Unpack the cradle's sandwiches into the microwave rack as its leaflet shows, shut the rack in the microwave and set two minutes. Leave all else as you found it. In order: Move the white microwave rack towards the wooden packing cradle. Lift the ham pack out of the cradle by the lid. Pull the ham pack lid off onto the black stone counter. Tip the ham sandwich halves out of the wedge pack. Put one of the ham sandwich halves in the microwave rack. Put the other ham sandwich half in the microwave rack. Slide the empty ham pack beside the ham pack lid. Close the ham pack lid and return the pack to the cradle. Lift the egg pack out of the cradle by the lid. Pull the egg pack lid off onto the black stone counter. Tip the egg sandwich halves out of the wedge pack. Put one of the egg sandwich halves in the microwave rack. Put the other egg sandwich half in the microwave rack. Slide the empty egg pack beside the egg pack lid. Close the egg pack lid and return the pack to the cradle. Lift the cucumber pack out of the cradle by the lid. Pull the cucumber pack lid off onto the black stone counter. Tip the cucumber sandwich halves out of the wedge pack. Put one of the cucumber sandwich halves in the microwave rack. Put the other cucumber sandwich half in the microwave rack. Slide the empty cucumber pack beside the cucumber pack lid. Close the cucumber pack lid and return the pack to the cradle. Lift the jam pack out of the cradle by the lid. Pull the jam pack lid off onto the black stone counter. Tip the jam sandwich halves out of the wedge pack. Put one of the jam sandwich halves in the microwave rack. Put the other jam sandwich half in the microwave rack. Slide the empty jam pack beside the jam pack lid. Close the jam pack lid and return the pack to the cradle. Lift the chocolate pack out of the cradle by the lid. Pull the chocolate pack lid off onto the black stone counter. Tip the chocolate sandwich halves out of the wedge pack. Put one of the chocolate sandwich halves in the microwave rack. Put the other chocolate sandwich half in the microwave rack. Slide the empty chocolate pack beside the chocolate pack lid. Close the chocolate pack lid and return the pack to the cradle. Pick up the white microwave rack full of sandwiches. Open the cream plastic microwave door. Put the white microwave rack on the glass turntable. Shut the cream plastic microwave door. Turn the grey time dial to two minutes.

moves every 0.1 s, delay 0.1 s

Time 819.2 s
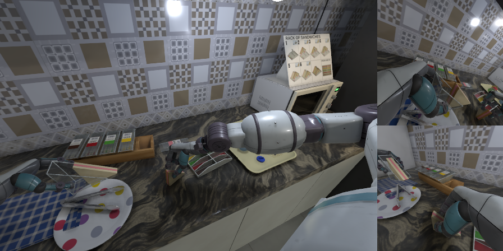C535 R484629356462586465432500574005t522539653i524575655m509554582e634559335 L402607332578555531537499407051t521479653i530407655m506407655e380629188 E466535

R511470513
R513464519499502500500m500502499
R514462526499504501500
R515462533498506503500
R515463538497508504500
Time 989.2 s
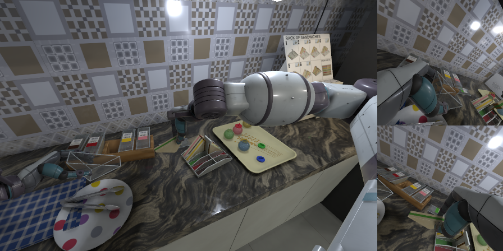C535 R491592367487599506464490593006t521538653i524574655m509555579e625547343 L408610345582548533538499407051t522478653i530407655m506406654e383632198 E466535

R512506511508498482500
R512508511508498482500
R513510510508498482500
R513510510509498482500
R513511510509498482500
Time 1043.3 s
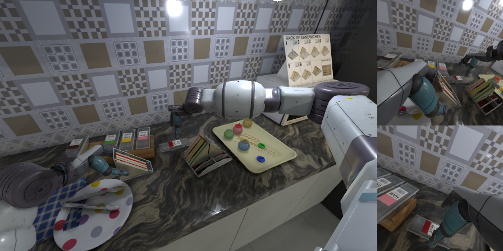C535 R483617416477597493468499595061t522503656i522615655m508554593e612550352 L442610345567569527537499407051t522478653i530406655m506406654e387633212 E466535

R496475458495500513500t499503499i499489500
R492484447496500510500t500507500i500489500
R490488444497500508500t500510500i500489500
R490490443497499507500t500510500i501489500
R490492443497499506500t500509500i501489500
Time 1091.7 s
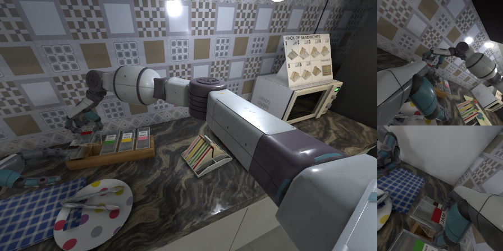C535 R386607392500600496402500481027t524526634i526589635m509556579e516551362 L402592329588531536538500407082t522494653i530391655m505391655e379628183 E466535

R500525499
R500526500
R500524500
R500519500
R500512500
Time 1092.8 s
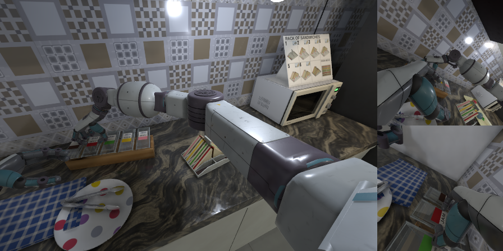C535 R386622392500600497402500481027t524526634i526589635m509556579e515560361 L402592329588531536538500407082t522494653i530391655m505391655e379628183 E466535

R500503500500500500500t500499500i500500501
Ri500501500e501497501
Rt500498500
R501502500i500501499
Rt500497501i500502499
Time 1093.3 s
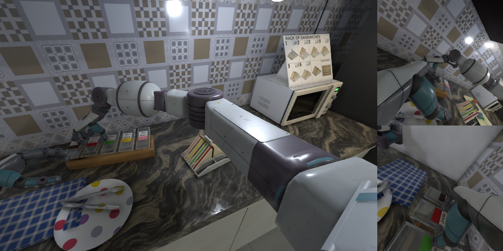C535 R386622392501600497402500481029t524524634i526591636m509556579e515559361 L402592329588531536538500407082t522494653i530391655m505391655e379628183 E466535

Ri500502500
R501501500t500497502
R501493500t500497501
R500482501t500497501
R493472502t501499499m500499503
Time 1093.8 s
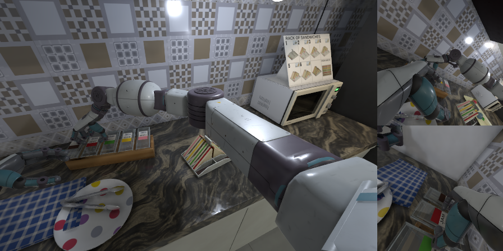C535 R386620392501600497402500481032t524522635i526593635m509556579e515558361 L402592329588531536538500407082t522494653i530391655m505391655e379628183 E466535

R483470502t500502499i499500500m500499507
R467482502501499500500t500502498m500500507
R456496503502498500500m500500508
R459503502502498500500t500501499m500500507
R470502502
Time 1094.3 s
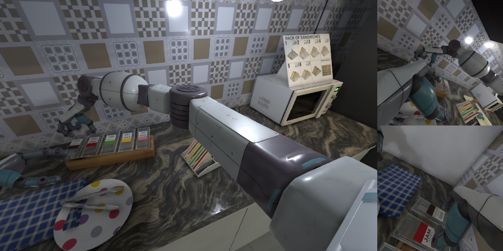C535 R373611393500600498402500479031t524523633i525593635m509555588e501555356 L402592329588531536538500407082t522494653i530391655m505391655e379628183 E466535

R484500502502500500500m500500503
R493499501
R498500501
hold
hold
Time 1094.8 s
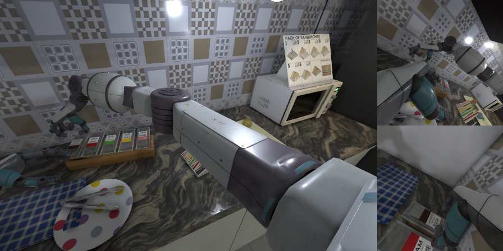C535 R366611394500600499402500479030t524524633i525593635m509555592e488554350 L402592329588531536538500407082t522494653i530391655m505391655e378628183 E466535

hold
hold
hold
hold
hold
hold
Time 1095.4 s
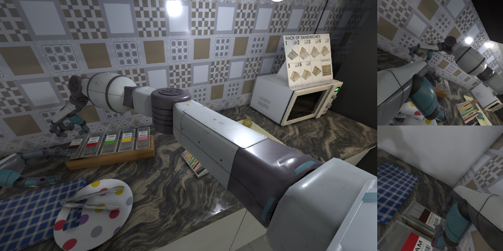C535 R366611394500600499402500479030t524524633i525593635m509555592e489554350 L402592329588531536538500407082t522494653i530391655m505391655e379628183 E466535

R500501501
R500500501
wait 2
R501507493e509500505
R503513486e516503509
R504518484
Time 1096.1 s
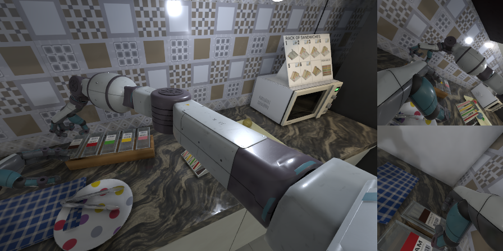C535 R366612393500600500402500479030t524524633i525593635m509555592e490554350 L402592329588531536538500407082t522494653i530391655m505391655e379628183 E466535

R503516487501500501500
R502516492
R500514496
R499510500
R500510500
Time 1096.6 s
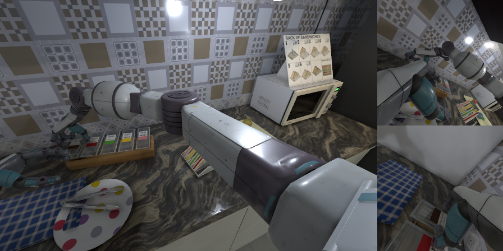C535 R367620388500600501402500479030t524524633i525593635m509555592e495558353 L402592329588531536538500407082t522494653i530391655m505391655e378628183 E466535

hold
R501505500
hold
hold
Rt500503501i500497500
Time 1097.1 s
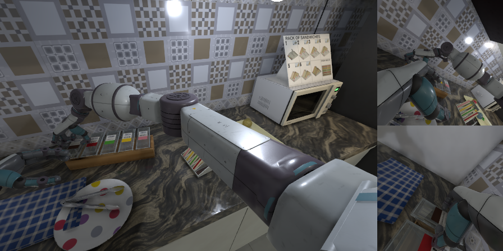C535 R367622388500600501402500479029t524524633i525593635m509555592e494559353 L402592329588531536538500407082t522494653i530391655m505391655e378628183 E466535

Rt500504501i500495500
Ri500500499
Rt501502500i500502500
Rt501504499i501496499m500500499
Rm500499498
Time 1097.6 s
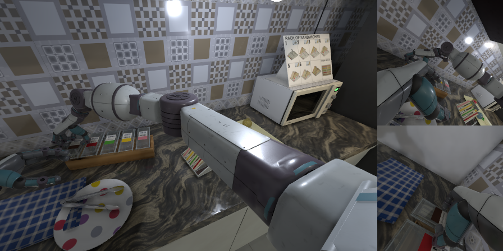C535 R367622388501600501402501479028t524526634i525592635m509555592e494559353 L402592329588531536538500407082t522494653i530391655m505391655e378628183 E466535

Rm500499497
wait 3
R499500500498500501500
R499494500
R499486501498499500500
R500479501498499500500
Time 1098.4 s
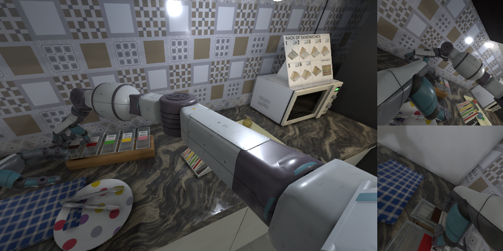C535 R367621388500600499402500479026t524526634i525590635m509554589e495559352 L402592329588531536538500407082t522494653i530391655m505391655e379628183 E466535

R500473500t500505499i500496499m500500499e498484500
R501469499e501481503
R500463500t500506498i500494498m500501498e501479502
R501463500e500481502
R501460500t500507498i501493498e502479502
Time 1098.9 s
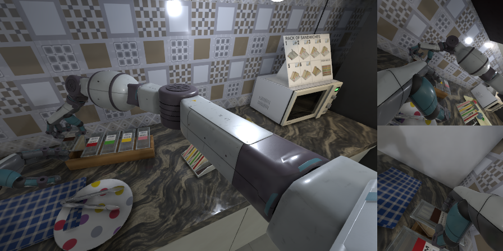C535 R367607388500600498402500478025t524526634i525590635m509554588e494552353 L402592329588531536538500407082t522494653i530391655m505391655e379628183 E466535

R505461499500502500500e508479506
R517468497499506500500t500509498i501492498m500500499e528481515
R531475495499511500500
R544486493499515500500t501510497i502490497m500500498
R550493490499517501500
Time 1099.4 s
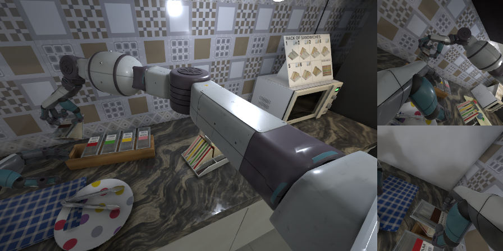C535 R374590387500600497401500486026t524527634i525590636m509555587e506541359 L402592329588530536538500407082t522494653i530391655m505391655e379628183 E466535

R552499489498518501500
R550499489498518500500t501511497i502488496m500500499e563482512
R549499489498518500500t500512496e558479507
R549498489499518500500
R550499489499518500500t501513496i501487495m500500499
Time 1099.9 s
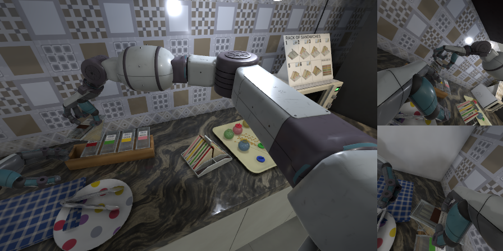C535 R399588381498600497402499518026t524526634i526590636m509555585e539532367 L402592329588531536538500407082t522494653i530391655m505391655e379628183 E466535

R550499488498518500500
R547500486498519500500t501515496i501486495m500500498
R544501484499519499500e539489496
R539503481499519499500t501516495i502485495e532492496
R535504479499519499500i503484494m500500499e526495496 L501501500
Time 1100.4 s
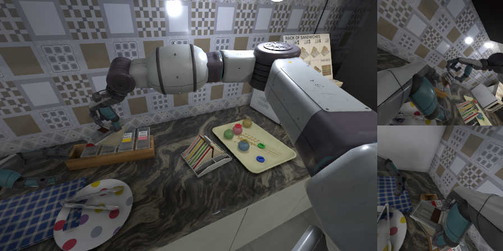C535 R423588374495600496413498549026t524526634i525590636m509555583e564527366 L402592329588531536538500407082t522494653i530391655m505391655e378628183 E466535

R531507477499519499500e519498497 L507505502501500498500
R528506476499519499500t501517494i503483493m500500499e513496497 L514509506502500496500
R526509474499519499500 L525518511503500492500
R525507475499519499500t501519494i502482493m500500499 L532520515504500490500
R523508476499517499500 L537526516505500488500
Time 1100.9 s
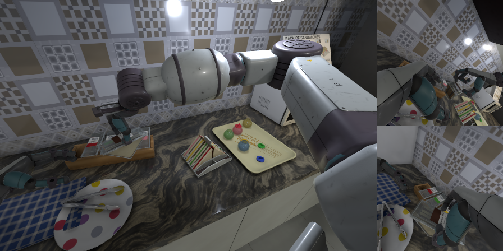C535 R439592363493600497435498576025t524527634i525590636m509555582e575526365 L407595331590525537538500407082t522494653i530391655m505391655e383633184 E466535

R520507479499515499500t501520493i503481492e498498500 L535524515505500489500
R516506482499513499500 L528519511504500491500
R513505485499511498500t502521492i504480492m500501499 L518512507502500494500
R509502489500508498500 L510506504501499497500
R505502493500505499500t502522492i504479491m500501498 L506504502501500498500
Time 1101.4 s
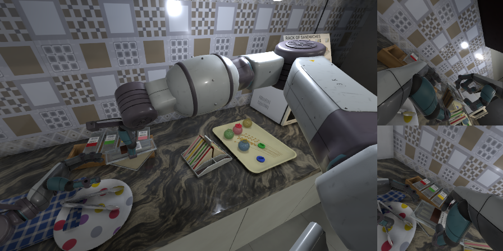C535 R449595352491600497456499590025t524527634i525590636m509555581e576526364 L423604337592507538538500407082t522494653i530391655m505391655e399645188 E466535

R502502496
R501501499500501499500
hold
hold
hold
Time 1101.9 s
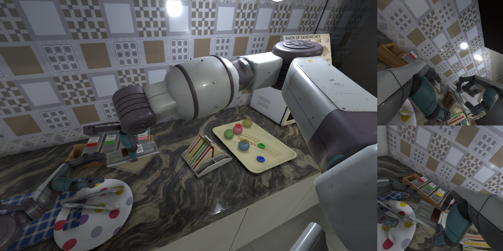C535 R451595350492600497461499592026t524527634i526590636m509556579e575527365 L425605338593505538538500407082t522494653i530391655m505391655e401646188 E466535

hold
hold
R500499499
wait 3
L508503504501500498500
L517505508502500496500
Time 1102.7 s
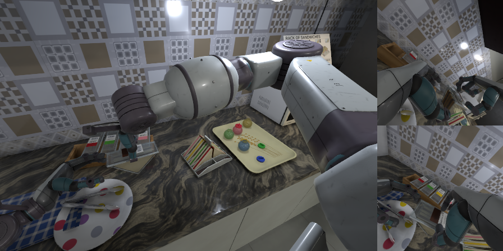C535 R451595350493600497461500592026t524527634i526590636m509556579e574526365 L425605338593505538538500407082t522494653i530391655m505391655e401646188 E466535

L527506511502500495500
L531504513
L534502514501500498500
L532500513
L526499511
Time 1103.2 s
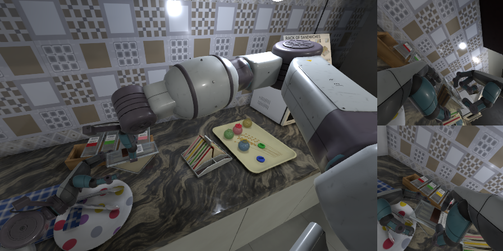C535 R451595350493600497461500592026t524527634i526590636m509556579e574526365 L437607343593498538538501407082t522494653i530391655m505391655e410651193 E466535

L518499508
L511500505
L507500502
hold
hold
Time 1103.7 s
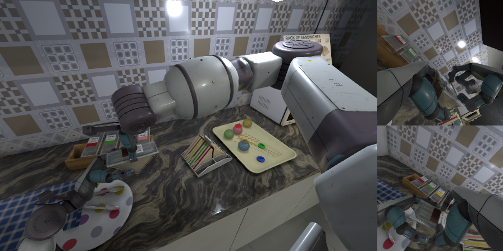C535 R451595350493600497461500592026t524527634i526590636m509556579e574526365 L446607347593498538538501407082t522494653i530391655m505391655e413653197 E466535

hold
Rt503522491 Lt500498500m500502500
Lt500494500i500504500m500505500
hold
Lt500495500i500504500m500505500
Lt500496500i500504500m500505500
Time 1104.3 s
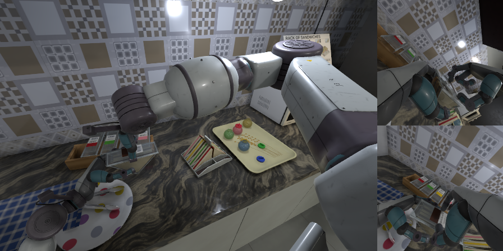C535 R451595350493600497461500592026t525527634i526590636m509556579e574527365 L447607347593498538538501407075t522489653i530394655m505394655e413653197 E466535

Lt500496500i500504500m500505500
Lt500496500i500504500m500505500
Lt500496500i500505500m500505500
Lt500496500i500505500m500505500
Lt500496500i500505500m500505500
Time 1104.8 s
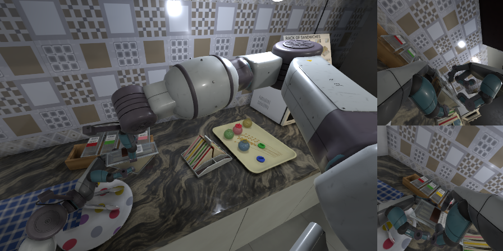C535 R451595350493600497461500592026t525527634i526590636m509556579e574527365 L447607347593498538538501407063t522484653i530399655m505402655e413653197 E466535

Lt500496500i500505500m500501500
Lt499496500i500505500
Lt499500500i500501500m500501500
Lt501487498i500509498m500507498
Lt502472494i499519496m501512497
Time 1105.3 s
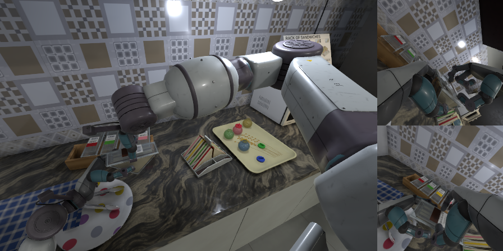C535 R451595350493600497461500592026t525527634i526590636m509556579e574527365 L447607347593498538538501407056t521480653i530404655m505404655e413653197 E466535

Lt503462490i499525494m501514496
hold
Lt503462490i500526494m500516496
hold
hold
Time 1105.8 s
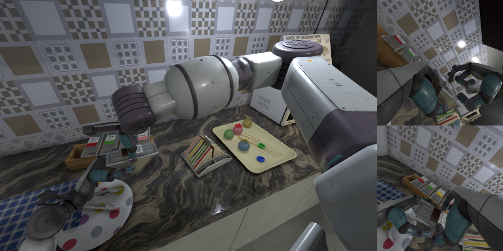C535 R451595350493600497461500592026t525527634i526590636m509556579e574527365 L447607347593498538538501407051t522478653i530406654m506406654e413653197 E466535

hold
Rt501517494i501483493
Rt500506498i500494498
Rt500499500i501500500
Ri501501500
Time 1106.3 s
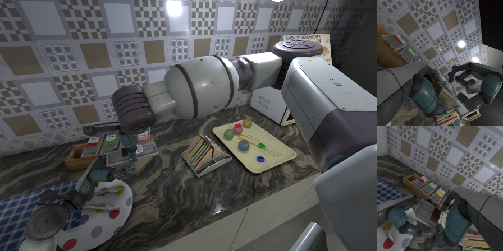C535 R451595350493600497461500592026t525526634i525590636m509556579e574526365 L447607347593498537537501407051t521478653i530406654m505406654e413653197 E466535

R500501500t500499500i500502500
Rt500498500
Rt500497501i500503500
Rt499498500i499502500m500499506
Rm500500507
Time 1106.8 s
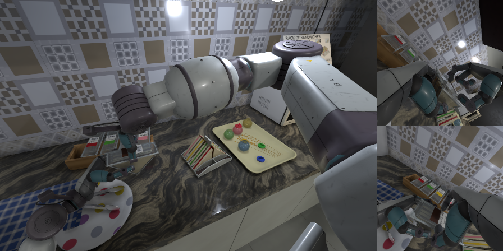C535 R451595350493600497461500592030t525524635i526592636m509556579e574527365 L447607347593498538538501407051t521478653i530406654m505406654e413653197 E466535

Rm500500507
Rm499500507
Rm499499506
Rm500499505
hold
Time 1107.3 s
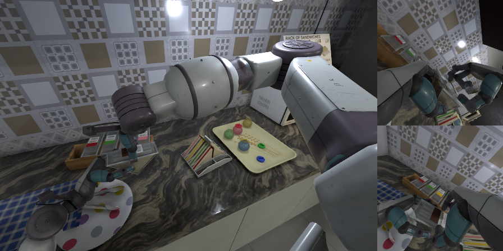C535 R451595350493600497461500592030t524523634i525593636m508555591e574527365 L447607347593498538538501407051t521478653i530406654m505406654e413653197 E466535

hold
R500499500501499498500m500500501
R500498500501499496500
R500498500502499495500
R501500500502499495500
R501504500502499496500
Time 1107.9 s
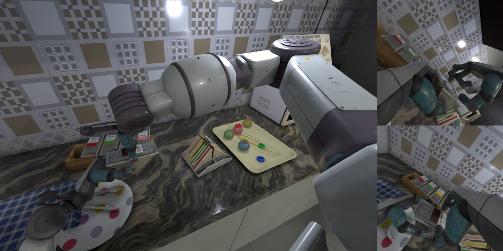C535 R451595350497600499460500592030t524523634i525593636m509554593e572525365 L447607347593498538538501407051t521478653i530406654m505406654e413653197 E466535

R500507500
R500509500501500499500e496500501
R501508500
R501507499500500499500i499500500
R501505499t500500499 Lt505461489m501514496
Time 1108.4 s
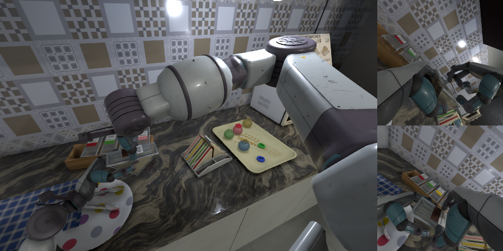C535 R452597350500600501459499591030t524523634i525593635m509554593e570524365 L447607347593498538538500407051t521478653i530406654m505406654e413653196 E466535

hold
hold
Rt500502500i500498501
Rt500505500i500495500
Rt500503500
Rt500499500
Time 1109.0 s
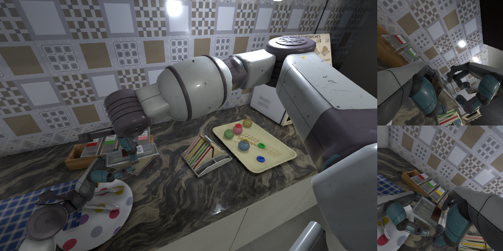C535 R452597350501600501459499591028t524525633i525592635m509554593e570525365 L447607347593498538538500407051t520478653i530406654m505406654e413653196 E466535

Rt500504499i500497500m500500499
Rt501512497i501490497m500500496
Rt502520495i503484495
Rt502522494i503482494m500500496
Ri503481494m500500496 Lt507461489
Rt502522493m500500496
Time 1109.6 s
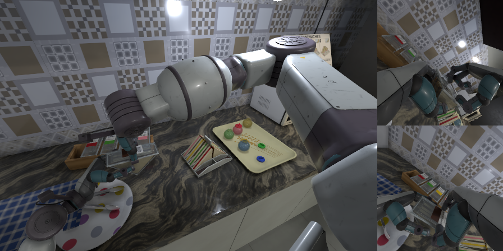C535 R452597350501600501459499591026t524526633i525590634m509555589e570525365 L446607347593498538538500407051t520478653i530406654m505406654e413653196 E466535

Rm500500496
Rm500500496
hold
Rm500500496
hold
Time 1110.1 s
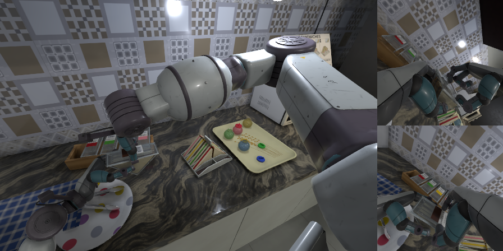C535 R452597350501600501459499591026t524526633i525590634m509555583e570525365 L447607347593498538538500407051t521478653i530406654m505406654e413653196 E466535

R501504500
R501500500m500501498
R501496500499500501500
R500493500
R501491500499500501500
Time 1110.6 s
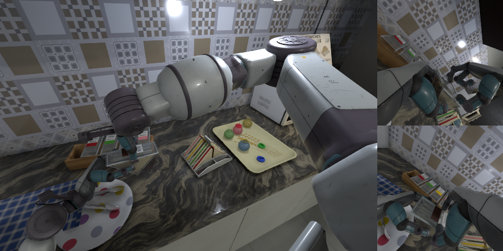C535 R452596350500600501459499591026t524526633i525590634m509556579e570524365 L447606347593498538538501407051t522478653i530406654m505406654e413653197 E466535

R502487501 L499501500498500503500
R506483504500500501500 L498501500496500507500
R513478510500500501500e522491494 L497500499495500512500
R520476518499500501500e532491491 L497500498494500515500
R523482531499501502500e538498490 L497498498493501517500
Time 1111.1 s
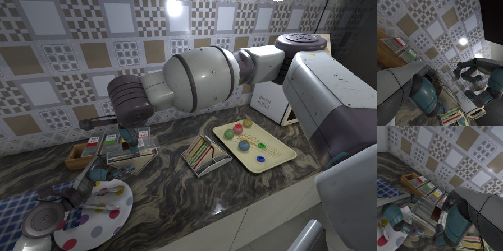C535 R454589352499600500459499591026t524526634i525590634m509556579e576522364 L446607347592508537538500407051t523478653i530406654m506406654e408650197 E466535

R522491544499501503500 L498500499492501517500
R521500552498502503500 L497501500492500517500
R520500554498502504500 L497499501493500517500
R520500552499502504500e530510490 L496499500493501517500
R521499551499502504500e527508490 L497499498492501517500
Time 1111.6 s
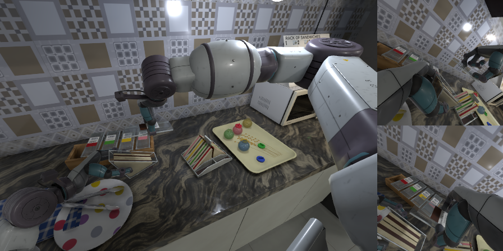C535 R465584373494600497461501592026t524526634i525590634m509556579e595526359 L444609346586539534537499407051t523478653i530406654m506406654e395642202 E466535

R521499551499502504500e523509491 L498499498492501517500
R521501552499502504500e520509492 L498499499493501517500t503461489m500514497
R520505552499502504500e517508493 L498500500494500513500
R519512550500502503500e510510496 L499500500496500509500
R516523542500502502500e507511498 L499499500498500505500
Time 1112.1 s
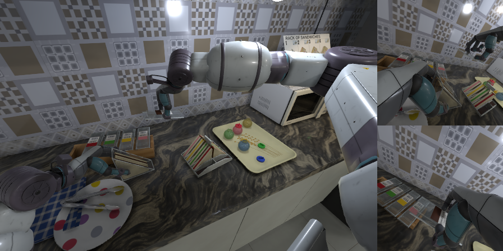C535 R475585399488599494464501593026t524526634i525590634m509556579e605530355 L442610346571565527537498407051t523478653i530406654m505407655e386633210 E466535

R512536531501502500500e501513501 L500500500499501503500
R507544519e499515502
R503549510502501498500e494513504
R502553504502501497500e492514505
R500553501502500496500e490515506
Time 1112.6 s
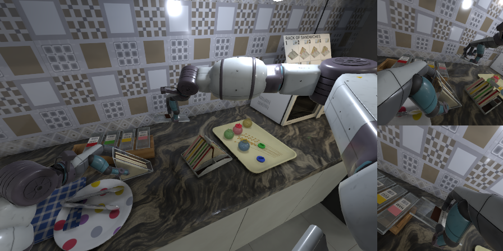C535 R481603415488599495466501594026t524526634i525590634m509556579e606536355 L442610346568569525536498407051t523478653i530406654m505407655e384631212 E466535

R500552500502500497500e491515505
R501552501502500497500e490515505 Lt502461489
R501551501502501497500e487516506
R501552500501501497500e486517506
R500545501501500497500
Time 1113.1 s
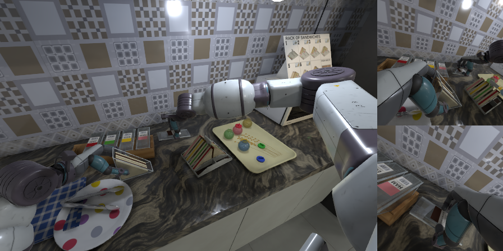C535 R482629416494600498467500594026t524526634i525590634m509556579e600544358 L442610346568569525536498407051t523478653i530406654m505406655e384631212 E466535

R500535501501500498500
R500526500
R501516500
R500507500
hold
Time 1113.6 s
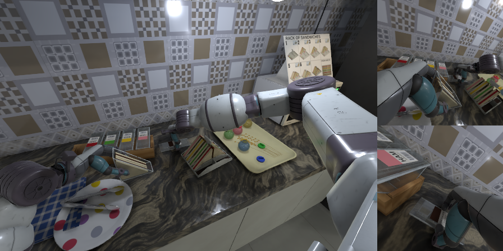C535 R482646416497600499467500595026t524526634i525590634m509556579e596550360 L442610346568569525536498407051t522478653i530406654m505406655e384631212 E466535

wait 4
Rt501511497i501490498
Rt500499500i500499500
Ri500501500
Rt500499500
Rt500499500i500501500
Rt500498500i500501501
